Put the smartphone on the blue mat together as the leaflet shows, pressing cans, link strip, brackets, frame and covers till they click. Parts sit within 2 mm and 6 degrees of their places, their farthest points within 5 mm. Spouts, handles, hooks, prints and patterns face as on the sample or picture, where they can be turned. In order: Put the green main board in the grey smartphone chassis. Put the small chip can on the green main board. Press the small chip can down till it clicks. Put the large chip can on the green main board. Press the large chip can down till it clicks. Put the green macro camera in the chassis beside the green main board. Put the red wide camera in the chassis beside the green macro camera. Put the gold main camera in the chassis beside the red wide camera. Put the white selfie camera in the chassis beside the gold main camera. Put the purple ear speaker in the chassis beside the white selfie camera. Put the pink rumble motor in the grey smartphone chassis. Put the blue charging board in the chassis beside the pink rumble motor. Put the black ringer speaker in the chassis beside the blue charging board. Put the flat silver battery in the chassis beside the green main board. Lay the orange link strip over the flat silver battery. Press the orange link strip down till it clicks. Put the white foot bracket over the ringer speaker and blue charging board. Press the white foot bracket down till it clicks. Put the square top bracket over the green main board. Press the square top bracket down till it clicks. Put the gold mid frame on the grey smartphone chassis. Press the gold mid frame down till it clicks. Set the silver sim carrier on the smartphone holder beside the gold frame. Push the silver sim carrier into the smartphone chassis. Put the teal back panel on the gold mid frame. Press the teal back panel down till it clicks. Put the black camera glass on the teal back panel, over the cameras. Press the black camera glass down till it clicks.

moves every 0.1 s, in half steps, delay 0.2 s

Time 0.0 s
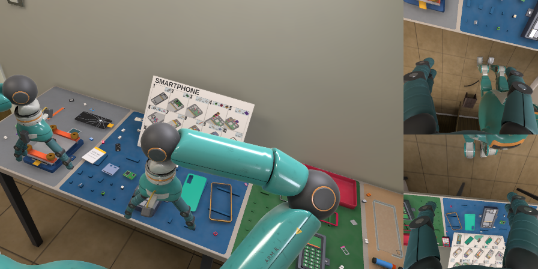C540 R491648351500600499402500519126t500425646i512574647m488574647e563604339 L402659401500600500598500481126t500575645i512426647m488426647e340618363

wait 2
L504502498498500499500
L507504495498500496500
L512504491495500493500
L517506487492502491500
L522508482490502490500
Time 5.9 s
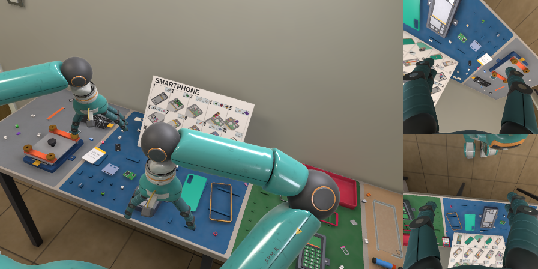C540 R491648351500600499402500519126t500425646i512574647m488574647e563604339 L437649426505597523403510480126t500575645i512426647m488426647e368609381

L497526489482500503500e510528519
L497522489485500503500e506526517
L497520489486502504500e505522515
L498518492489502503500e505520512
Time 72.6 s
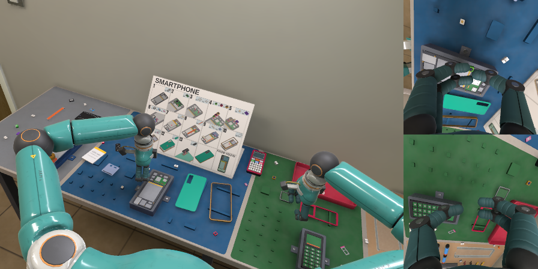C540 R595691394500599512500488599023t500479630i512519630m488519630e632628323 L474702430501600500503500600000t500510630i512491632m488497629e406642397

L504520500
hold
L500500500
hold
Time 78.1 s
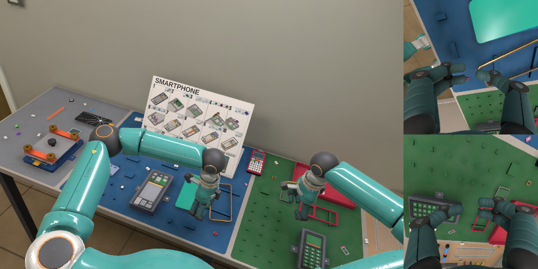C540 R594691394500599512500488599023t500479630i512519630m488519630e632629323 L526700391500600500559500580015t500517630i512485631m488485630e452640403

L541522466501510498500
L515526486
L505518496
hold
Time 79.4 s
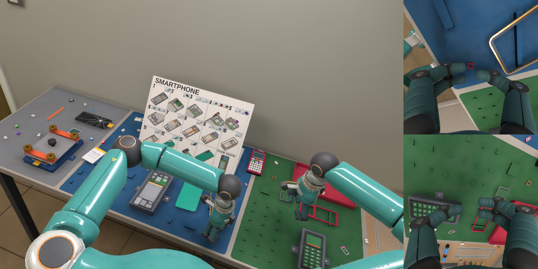C540 R595691394500599512500488599023t500479630i512519630m488519630e632628323 L534714382500600500566500575015t500517630i512485631m488485630e462649402

L500502500
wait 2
L500496500t500495500i500505500m500505500
L500492500
L502492501t500495499i500505499m500505500
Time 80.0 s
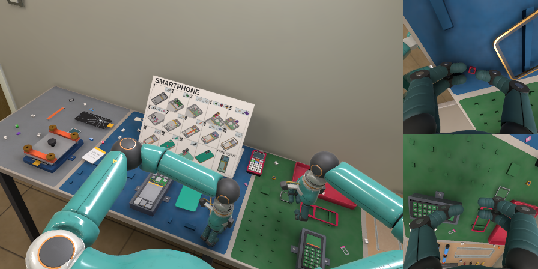C540 R595691394500599512500488599023t500479630i512519630m488519630e632628323 L533716382500600500566500575014t500516630i512485631m488485630e462649402

Lt500496500i500506500m500505500
Lt500497500i500505500m500505500
Lt500502499i500500499m500505500
Lt500499498i500502498m500500499
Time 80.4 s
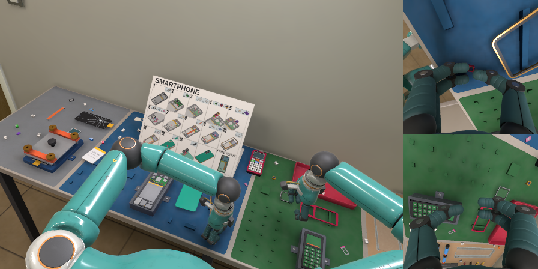C540 R595691394500599512500488599023t500479630i512519630m488519630e632628323 L534715382500600500566500575004t500511630i512489632m488491631e462649402

Lt500497497i500504497m500500499
hold
hold
L500496500
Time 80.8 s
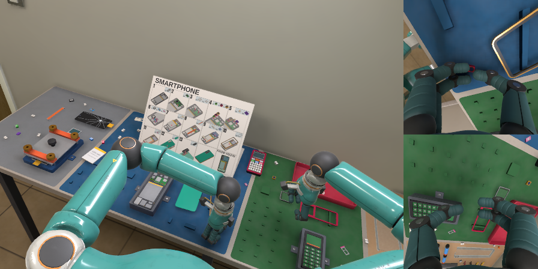C540 R595691394500599512500488599023t500479630i512519630m488519630e632628323 L534715382500600500566500575003t500512629i512490631m488494630e462649402

L500492500
L500486500
L500484500
L500482500
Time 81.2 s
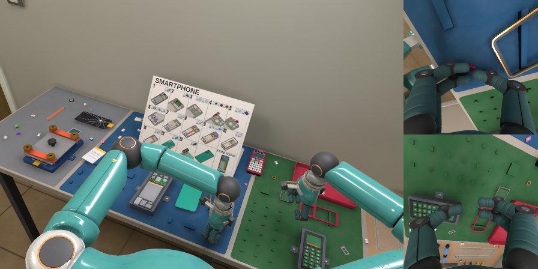C540 R595691394500599512500488599023t500479630i512519630m488519630e632628323 L534714382500600500566500575003t500512629i512490631m488494630e461648402

L500482500
hold
L499498502
L499500502
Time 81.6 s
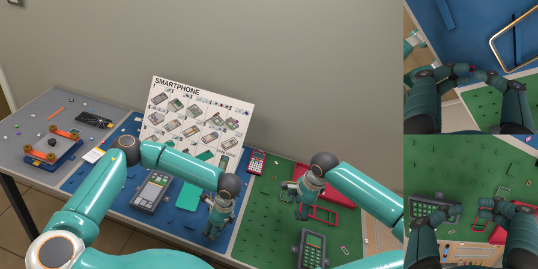C540 R595691394500599512500488599023t500479630i512519630m488519630e632628323 L534710382500600500566500575003t500512629i512490631m488494630e461646402

hold
L500496500
L500482500e501482498
L495468504499496502500
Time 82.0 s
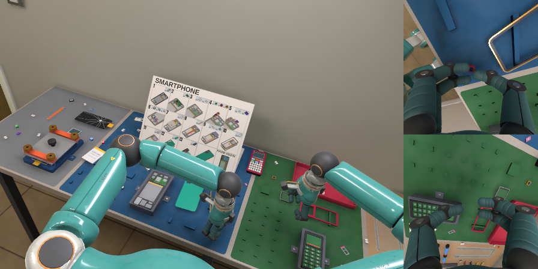C540 R595691394500599512500488599023t500479630i512519630m488519630e632628323 L533709382500600500566500575003t500512629i512490631m488494630e461646402

L478458522499476502500
L456456544500454500500
L437472561500434500500
L425490570499422502500e416490510
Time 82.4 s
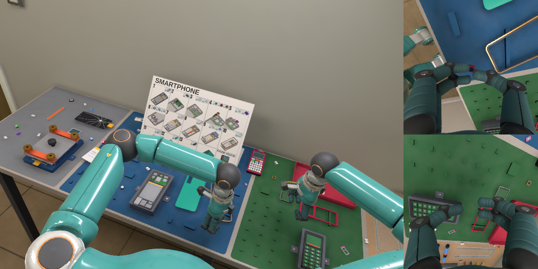C540 R595691394500599512500488599023t500479630i512519630m488519630e632628323 L529701387500600500552500586003t500512629i512490631m488494630e455640403

L421500573499416502500e416490505
L423502574500416500500e419490500
L423500574500418500500
L423500574499418502500
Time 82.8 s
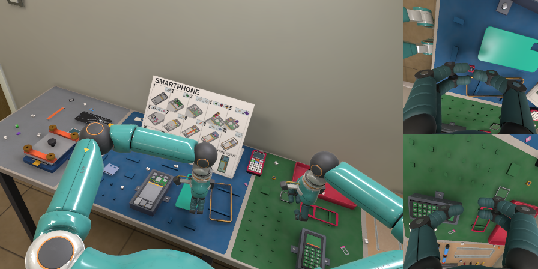C540 R595691394500599512500488599023t500479630i512519630m488519630e632629323 L512700403500600499492501600003t500512629i512490631m488494630e437638404

L420502574501416503500
L422502575501416503500
L423500574501418503500e448492486
L423502574499418502500e451494486
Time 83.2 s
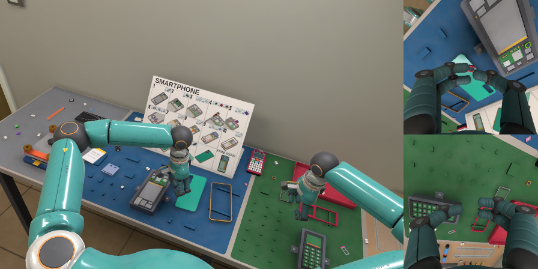C540 R594691394500599512500488599023t500479630i512519630m488519630e632629323 L495700419500600498434502575003t500512629i512490631m488494630e422639402

L429508568500420500500e457500487
L437516558502426501500e468508491
L459522539502456501500e484506496
L481532517500486500500e495516501
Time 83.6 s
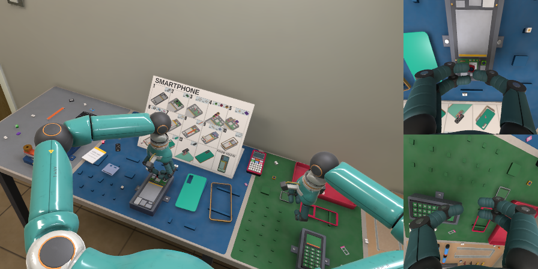C540 R594690394500599512500488599023t500479630i512519630m488519630e632629323 L478702435501600498402502520003t500512629i512490631m488494630e413638399

L498522503e501512503
L500508500
hold
hold
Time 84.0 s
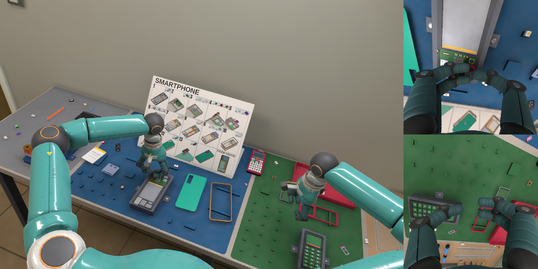C540 R595690394500599512500488599023t500479630i512519630m488519630e632628323 L477705436502600498402502518003t500512629i512490631m488494630e412640399

L501500498501502503500
L503502499500506504500
L503506499498504503500
L501508498
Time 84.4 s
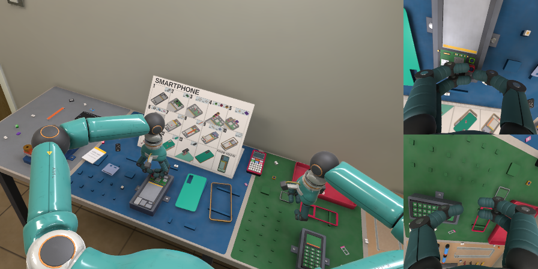C540 R595691394500599512500488599023t500479630i512519630m488519630e632629323 L477706436500600498402500520003t500512629i512490631m488494630e413640399

L500506500
L500504500
hold
L500502500
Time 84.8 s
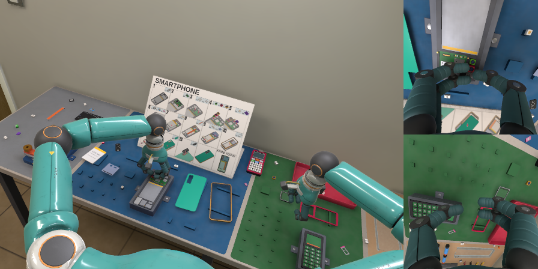C540 R594691394500599512500488599023t500479630i512519630m488519630e632629323 L477707436499600497402500520003t500512629i512490631m488494630e413641400

hold
hold
Lt500498500
Lt500499500i500501499
